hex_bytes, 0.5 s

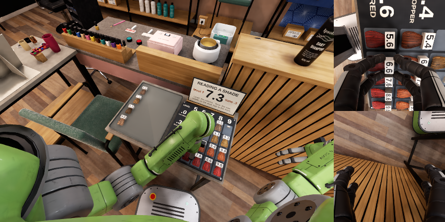R 553 622 158, 0 100 0, -98 0 18, 126, tips 18 -74 147, 18 74 147, -18 74 147, -18 -74 147. L 102 655 219, 0 100 0, 42 0 91, 14, tips 19 15 146, 18 -15 146, -18 -15 146, -18 15 146. Base. Head 10 56. Camera 697, 0 83 55, 100 0 0

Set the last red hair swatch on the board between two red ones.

8008008008008008000008008008008008008008008008008008008007FE80087A7FF7F67EDEBF800800800800800800800800800800800800800800800800800
